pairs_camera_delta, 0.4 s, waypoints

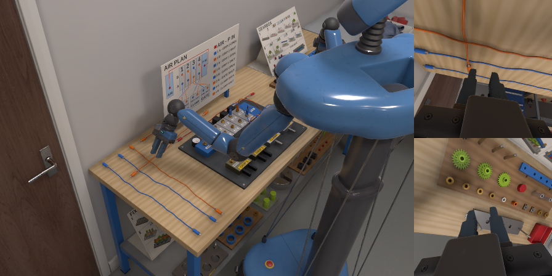R 583 -434 2075, -4 47 88, 12 -87 47, 24. L -221 66 1724, -41 87 29, 74 50 -45, 24. Base. Camera 1279, 2 -75 -66

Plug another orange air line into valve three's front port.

R: position x=+0 y=+0 z=+0 | L: position x=-75 y=+21 z=-7 rotation rx=-15.4 ry=-10.5 rz=+1.1 | base forward=+0 left=+0 turn_left=+0.0
